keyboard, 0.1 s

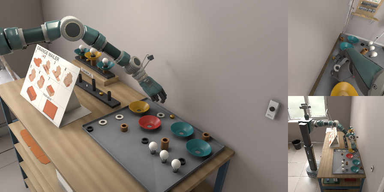R 102 694 1135, 32 90 29, 66 1 -75, 27, tips 15 26 124, 23 68 125, 6 68 126, -10 40 66, -22 39 60. Base. Camera 787, 2 52 86, 100 -3 0

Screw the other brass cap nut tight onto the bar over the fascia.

> a1 r1 w1 B -11 -3 0.0
